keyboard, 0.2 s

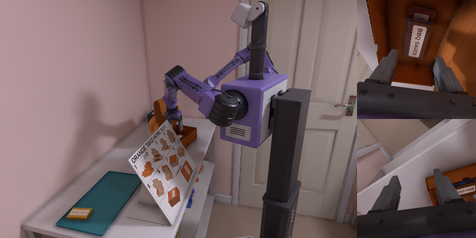R 185 491 1394, 0 100 0, -63 0 -78, 60. L -40 552 1363, 12 97 23, -87 -1 50, 66. Base. Camera 671, -1 34 94, 100 4 0

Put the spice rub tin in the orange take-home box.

L> a19 r24 s33
